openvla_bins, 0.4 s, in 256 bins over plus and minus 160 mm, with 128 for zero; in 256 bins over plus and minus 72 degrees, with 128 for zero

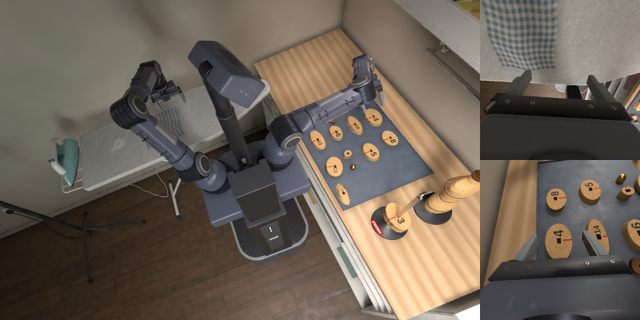R 661 -262 1343, 35 92 19, -93 36 0, 86. L -324 -267 1302, 19 45 87, 93 -36 -1, 110. Base. Camera 1260, -19 -45 -87

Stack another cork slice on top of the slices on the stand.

130 121 139 128 128 127 200 128 128 128 128 128 128 255 128 128 128
